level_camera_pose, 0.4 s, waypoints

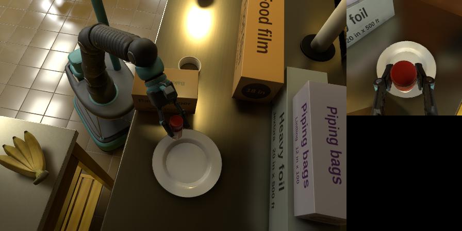R 20 686 291, 41 61 -68, -85 0 -52, 41. Camera 1760, 1 90 43, 100 -1 0
R505672323541561432415500448041

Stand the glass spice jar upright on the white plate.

R507680312541560431414500449030
